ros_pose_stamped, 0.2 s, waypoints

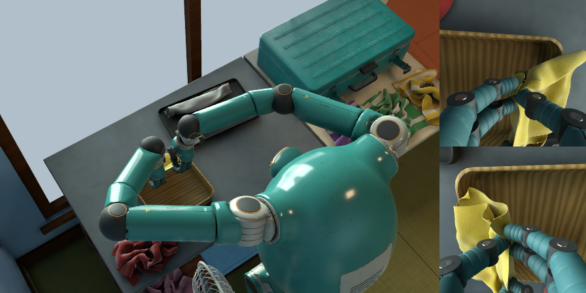R 420 238 887, 9 18 -98, -99 -9 -11, 0, tips 0 -12 144, 12 -1 144, -12 1 146. L 414 329 887, 11 1 -99, 99 9 11, 0, tips 0 10 144, 12 -2 145, -12 1 145. Base. Camera -393 620 2466, 43 -29 -85, -53 -85 2
right_pose: {position: {x: 0.4196, y: 0.2378, z: 0.8865}, orientation: {x: -0.738, y: 0.667, z: 0.027, w: 0.098}}
right_gripper: {position: 0.0000}
right_thumb: {thumb_x: 0.0000, thumb_y: -0.0117, thumb_z: 0.1435}
right_index: {index_x: 0.0115, index_y: -0.0010, index_z: 0.1441}
right_middle: {middle_x: -0.0115, middle_y: 0.0011, middle_z: 0.1458}
left_pose: {position: {x: 0.4139, y: 0.3292, z: 0.8870}, orientation: {x: 0.675, y: 0.736, z: 0.043, w: 0.037}}
left_gripper: {position: 0.0000}
left_thumb: {thumb_x: 0.0000, thumb_y: 0.0097, thumb_z: 0.1439}
left_index: {index_x: 0.0115, index_y: -0.0018, index_z: 0.1455}
left_middle: {middle_x: -0.0115, middle_y: 0.0005, middle_z: 0.1450}
base: {forward: 0.0000, left: 0.0000, turn_left: 0.000}

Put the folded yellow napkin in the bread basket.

right_pose: {position: {x: 0.3942, y: 0.2344, z: 0.8670}, orientation: {x: -0.736, y: 0.672, z: 0.034, w: 0.075}}
right_thumb: {thumb_x: 0.0000, thumb_y: 0.0086, thumb_z: 0.1325}
right_index: {index_x: 0.0115, index_y: -0.0154, index_z: 0.1361}
right_middle: {middle_x: -0.0115, middle_y: -0.0167, middle_z: 0.1354}
left_pose: {position: {x: 0.3877, y: 0.3281, z: 0.8666}, orientation: {x: 0.675, y: 0.735, z: 0.045, w: 0.040}}
left_thumb: {thumb_x: 0.0000, thumb_y: -0.0127, thumb_z: 0.1306}
left_index: {index_x: 0.0115, index_y: 0.0162, index_z: 0.1354}
left_middle: {middle_x: -0.0115, middle_y: 0.0168, middle_z: 0.1349}
base: {forward: -0.0004, left: -0.0002, turn_left: 0.000}
